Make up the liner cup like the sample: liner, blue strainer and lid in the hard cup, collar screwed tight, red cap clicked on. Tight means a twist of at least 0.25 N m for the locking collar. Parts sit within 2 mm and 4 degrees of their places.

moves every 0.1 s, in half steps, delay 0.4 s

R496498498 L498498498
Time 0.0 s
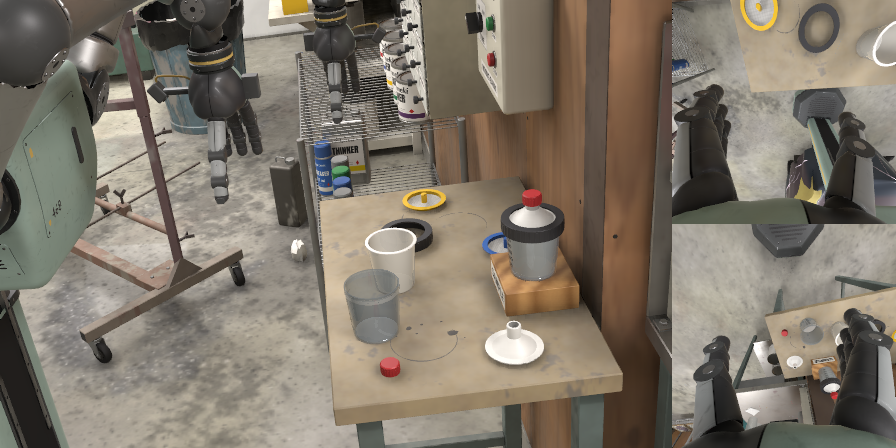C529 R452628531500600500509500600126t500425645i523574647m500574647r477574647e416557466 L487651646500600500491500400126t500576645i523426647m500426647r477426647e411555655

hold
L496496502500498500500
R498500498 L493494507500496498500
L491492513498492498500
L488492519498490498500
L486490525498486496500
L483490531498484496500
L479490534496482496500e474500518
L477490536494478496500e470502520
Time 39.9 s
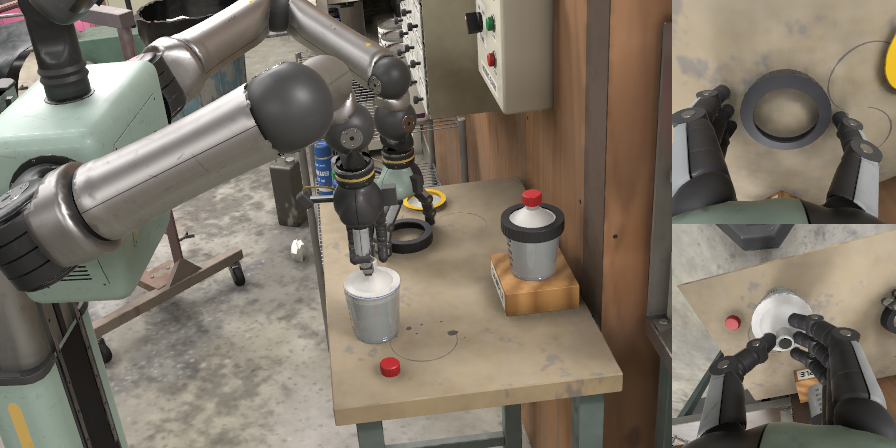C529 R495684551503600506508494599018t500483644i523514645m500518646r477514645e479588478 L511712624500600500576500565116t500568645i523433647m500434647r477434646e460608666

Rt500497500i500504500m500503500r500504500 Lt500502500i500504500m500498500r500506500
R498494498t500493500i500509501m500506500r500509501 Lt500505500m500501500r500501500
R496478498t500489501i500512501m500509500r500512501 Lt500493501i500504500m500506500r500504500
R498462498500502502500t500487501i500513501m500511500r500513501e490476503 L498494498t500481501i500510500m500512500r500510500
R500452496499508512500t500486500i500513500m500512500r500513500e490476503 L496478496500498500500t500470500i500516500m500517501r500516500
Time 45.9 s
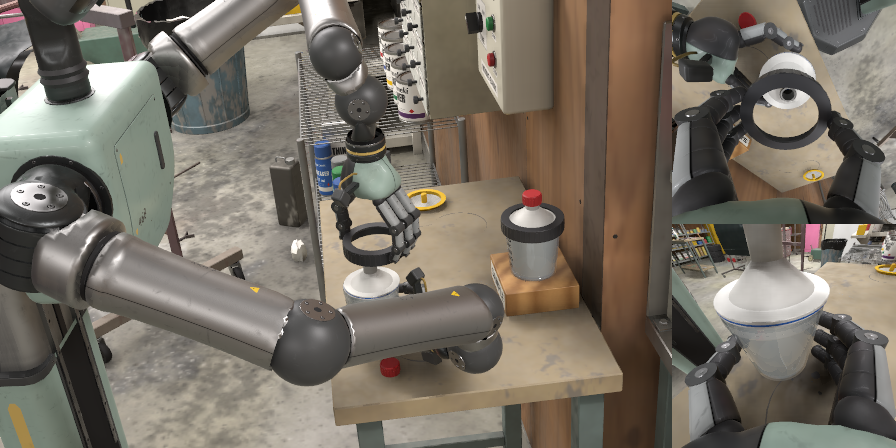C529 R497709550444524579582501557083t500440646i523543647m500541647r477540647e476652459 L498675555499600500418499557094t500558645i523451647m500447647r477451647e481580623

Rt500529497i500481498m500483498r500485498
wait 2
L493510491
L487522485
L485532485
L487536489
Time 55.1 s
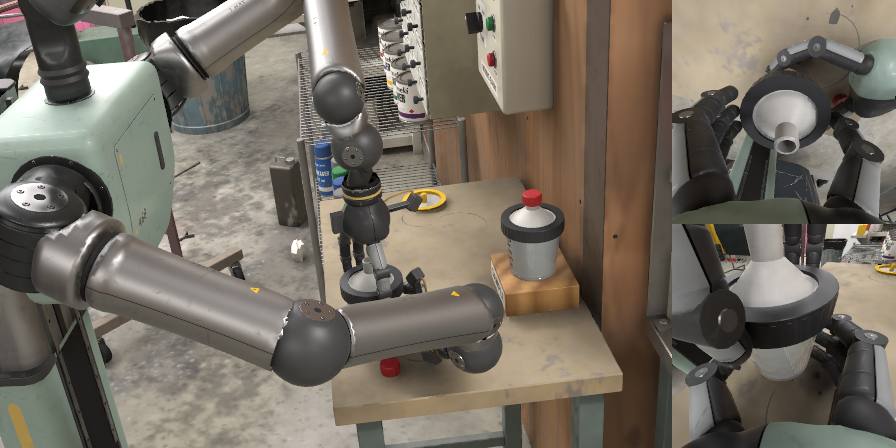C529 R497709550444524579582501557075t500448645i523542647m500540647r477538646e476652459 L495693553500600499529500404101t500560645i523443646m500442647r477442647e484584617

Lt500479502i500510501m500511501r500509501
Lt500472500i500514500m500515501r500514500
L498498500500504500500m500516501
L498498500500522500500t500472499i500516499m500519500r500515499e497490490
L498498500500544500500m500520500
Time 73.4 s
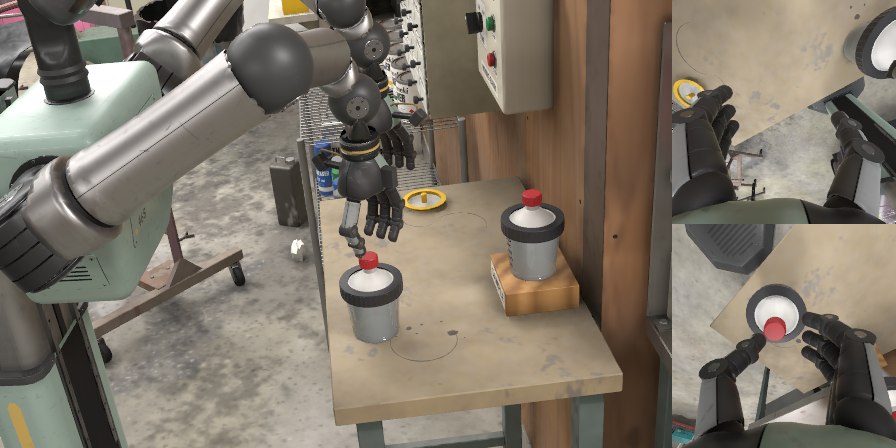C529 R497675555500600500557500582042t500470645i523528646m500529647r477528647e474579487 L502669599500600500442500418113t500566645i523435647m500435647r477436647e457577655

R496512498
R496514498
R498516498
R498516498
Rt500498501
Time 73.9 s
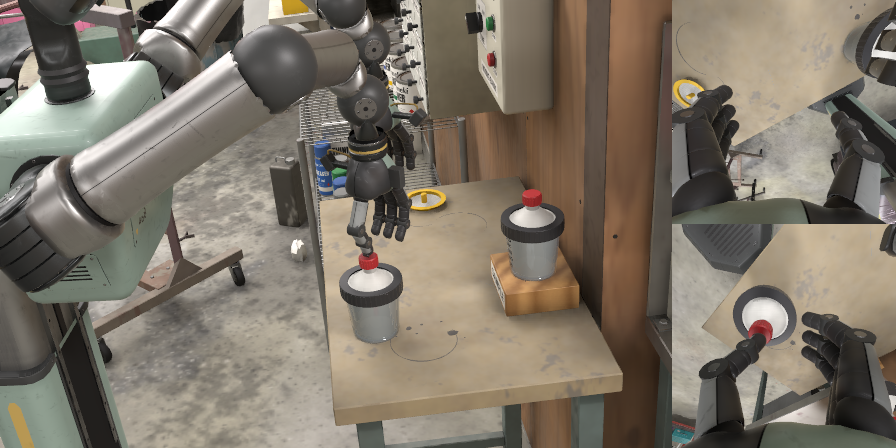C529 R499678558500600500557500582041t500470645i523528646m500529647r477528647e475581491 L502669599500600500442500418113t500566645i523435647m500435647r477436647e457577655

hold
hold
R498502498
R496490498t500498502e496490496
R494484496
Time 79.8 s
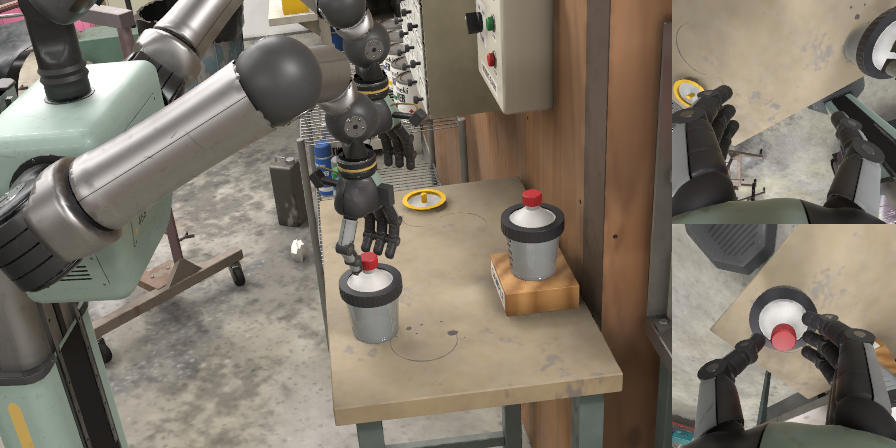C529 R495682552500600500557500582044t500468645i523530647m500530647r477529647e476582485 L502669599500600500442500418113t500566645i523435647m500435647r477436647e457576655

R495442484
R494430471
R495426459
R494432455
R495446461e476468470
R496462472e477468484
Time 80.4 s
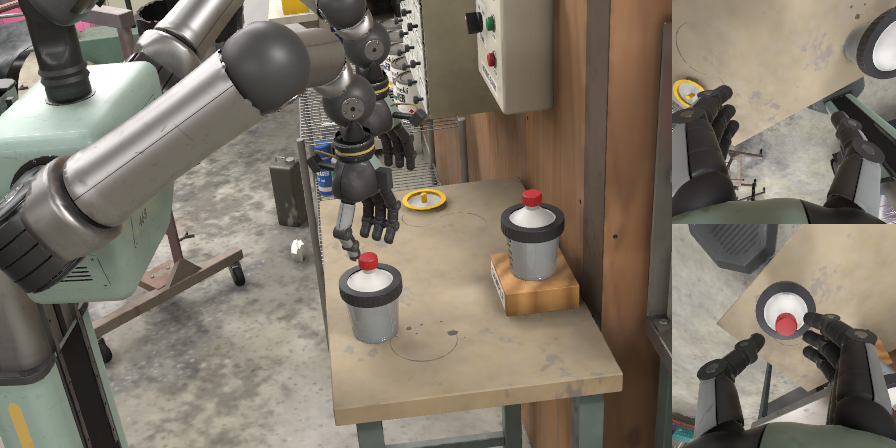C529 R495672550500600500557500582044t500468645i523530647m500530647r477530647e474578483 L502669599500600500442500418113t500566645i523435647m500435647r477436647e457577655

R497480484e486480495
R497494494
hold
hold
hold
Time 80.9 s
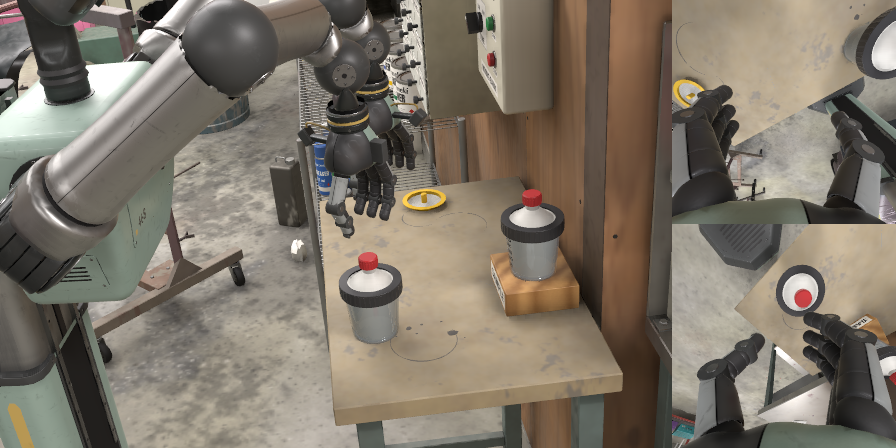C529 R494658541500600500557499582044t500468645i523530647m500530647r477530647e467568473 L502668599500600500442500418113t500566645i523435647m500435647r477436647e457577655

hold
hold
hold
hold
hold
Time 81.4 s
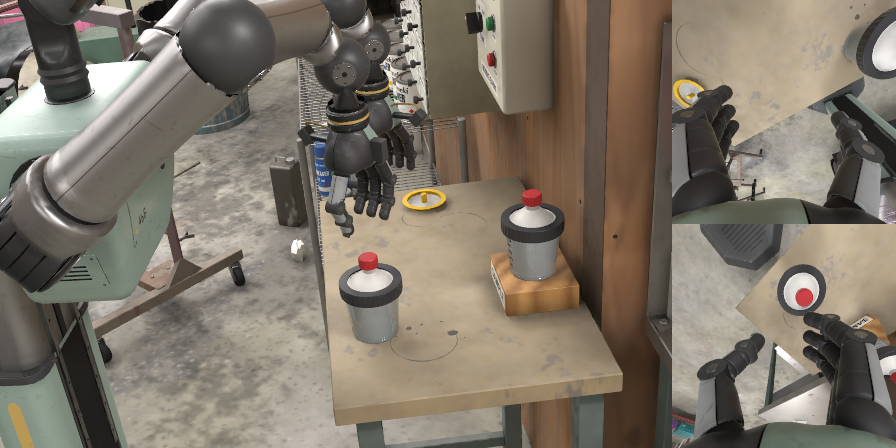C529 R494658541500600500557500582044t500468645i523530647m500530647r477530647e466567473 L502669599500600500442500418113t500566645i523435647m500435647r477436647e457577655

hold
hold
hold
hold
hold
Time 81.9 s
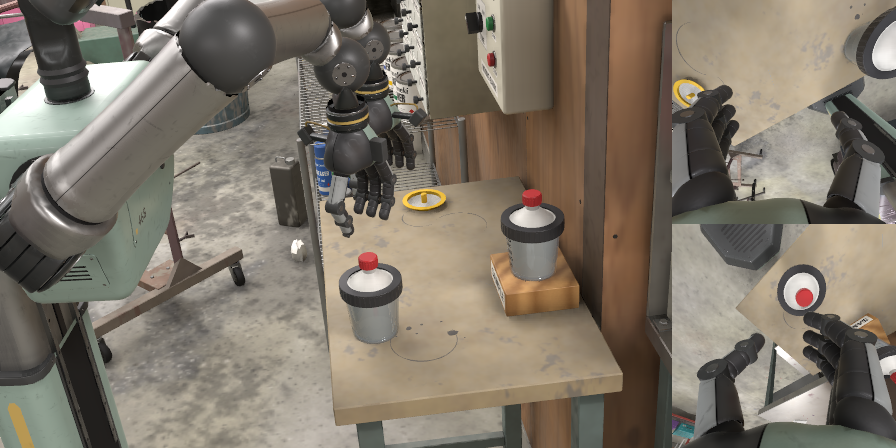C529 R494658541500600500557500582044t500468645i523530647m500530647r477530647e466567473 L502669599500600500442500418113t500566645i523435647m500435647r477436647e457577655

done
